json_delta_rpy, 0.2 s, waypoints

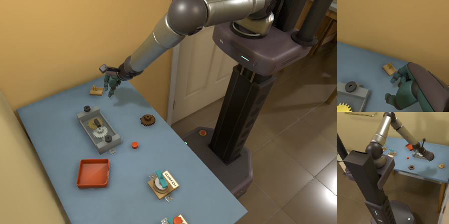R 515 -287 99, 34 -3 -94, -16 -99 -3, 17, tips 15 25 124, 16 69 126, 6 44 74, -10 40 66, -21 39 60. Base. Camera 834 506 899, -43 -51 -74, -80 59 6

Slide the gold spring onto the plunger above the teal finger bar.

{"arm": {"position": {"x": -4.4, "y": -48.9, "z": -2.3}, "rotation": {"roll": -1.5, "pitch": -2.0, "yaw": -11.5}, "grip": 0.18, "thumb": {"thumb_x": -0.7, "thumb_y": -0.5, "thumb_z": -0.1}, "index": {"index_x": -0.8, "index_y": 0.7, "index_z": -0.1}, "middle": {"middle_x": 0.0, "middle_y": 0.1, "middle_z": 0.2}, "ring": {"ring_x": 0.0, "ring_y": 0.0, "ring_z": 0.1}, "little": {"little_x": 0.2, "little_y": 0.0, "little_z": 0.1}}, "base": {"forward": -0.2, "left": 0.0, "turn_left": 0.0}}
